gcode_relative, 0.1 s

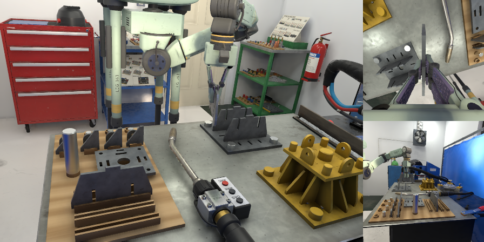R 600 71 186, 1 0 -100, -37 -93 0, 6. Base. Camera 1265 -314 432, -84 36 -40, 36 93 8

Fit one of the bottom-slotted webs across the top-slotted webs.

G91 G1 X-8.8 Y19.1 Z1.5 A0.0 B0.0 C4.0 S0.0
